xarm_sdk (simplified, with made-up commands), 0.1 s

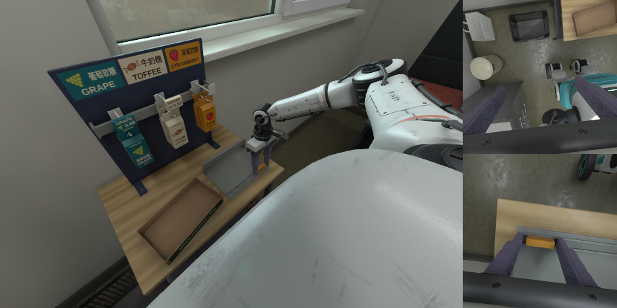R 388 -481 26, -11 0 -99, 3 100 0, 62. L 257 270 626, 0 0 -100, 0 -100 0, 128. Base. Head -44 47. Camera 128 -55 620, 50 -47 -73, -69 -72 0
right.set_servo_cartesian([387.5, -481.0, 25.9, -179.8, -6.3, 178.4])
right.set_gripper_position(414)
left.set_servo_cartesian([256.8, 269.9, 625.7, 179.9, 0.0, 0.1])
left.set_gripper_position(850)
base.move(0.0, 0.0, 0.0)
head.move(-43.5, 46.7)

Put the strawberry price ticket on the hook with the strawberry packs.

right.set_servo_cartesian([387.7, -481.0, 26.0, -179.8, -6.2, 178.4])
right.set_gripper_position(388)
